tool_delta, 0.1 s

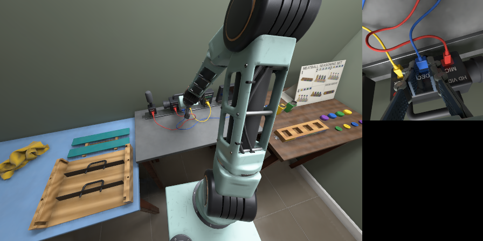R 14 561 575, -14 83 54, -97 -1 -23, 20. Camera 640, 0 77 64, 100 0 0

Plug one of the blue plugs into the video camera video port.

R489500506501497500480
